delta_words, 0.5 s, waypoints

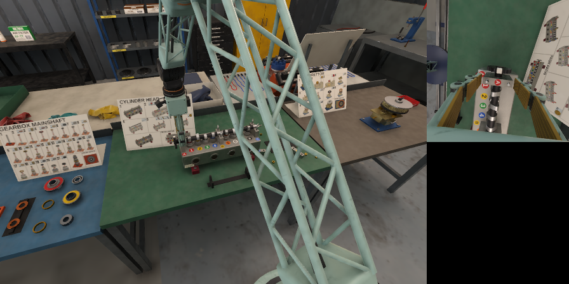R -162 625 713, 0 100 0, -28 0 96, 94. Base. Head -16 43. Camera 1621, 0 68 73, 100 0 0

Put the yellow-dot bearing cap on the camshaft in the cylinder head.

R right 17 up 35 away 1 ccw 1 B500500500
